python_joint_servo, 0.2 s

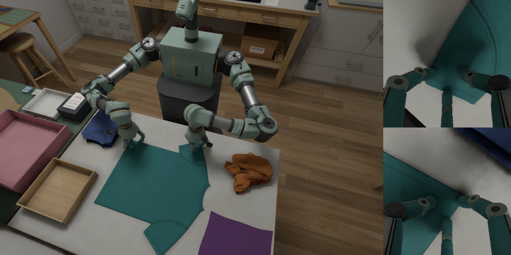R joints 73 34 -66 108 132 -138 -58, 473 -163 21, 0 -1 -100, -100 1 0, 39, tips 0 -28 146, 24 14 147, -24 14 147. L joints 79 36 -77 123 -137 125 42, 403 134 22, 0 0 -100, 100 0 0, 39, tips 0 28 147, 24 -14 147, -24 -14 147. Torso joints 260. Base. Camera 885 267 863, -56 -17 -81, -29 96 0
right.servo_j([1.266, 0.600, -1.149, 1.884, 2.311, -2.407, -1.016])
right.gripper.move(0.039)
right.move_thumb(0.000, -0.028, 0.146)
right.move_index(0.024, 0.014, 0.147)
right.move_middle(-0.024, 0.014, 0.147)
left.servo_j([1.387, 0.620, -1.349, 2.145, -2.397, 2.176, 0.736])
left.gripper.move(0.039)
left.move_thumb(0.000, 0.028, 0.147)
left.move_index(0.024, -0.014, 0.147)
left.move_middle(-0.024, -0.014, 0.147)
torso.move(0.260)
base.move(0.000, 0.000, 0.000)

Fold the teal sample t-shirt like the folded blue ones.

right.servo_j([1.247, 0.598, -1.144, 1.885, 2.290, -2.403, -1.022])
right.gripper.move(0.040)
right.move_index(0.024, 0.014, 0.146)
right.move_middle(-0.024, 0.014, 0.146)
left.servo_j([1.373, 0.621, -1.356, 2.144, -2.409, 2.164, 0.740])
